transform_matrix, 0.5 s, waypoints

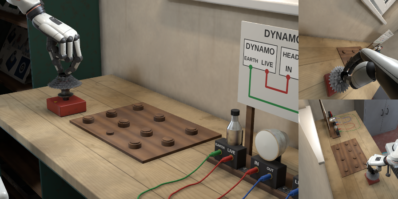R 468 297 154, 0 2 -100, 77 -63 -2, 11, tips 20 51 176, 34 83 178, 9 83 177, -14 57 94, -31 55 85. Camera 16 -1311 581, 41 86 -31, 90 -43 -1
matrix: 0.634 0.773 0.000 0.468 0.773 -0.634 0.025 0.297 0.019 -0.016 -1.000 0.154; gripper: 0.011; thumb: 0.020 0.051 0.176; index: 0.034 0.083 0.178; middle: 0.009 0.083 0.177; ring: -0.014 0.057 0.094; little: -0.031 0.055 0.085

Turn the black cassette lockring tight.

matrix: 1.000 -0.025 -0.006 0.465 -0.025 -1.000 -0.001 0.298 -0.006 0.001 -1.000 0.145; gripper: 0.014; thumb: 0.022 0.048 0.177; index: 0.034 0.084 0.178; middle: 0.009 0.084 0.178; little: -0.030 0.055 0.085
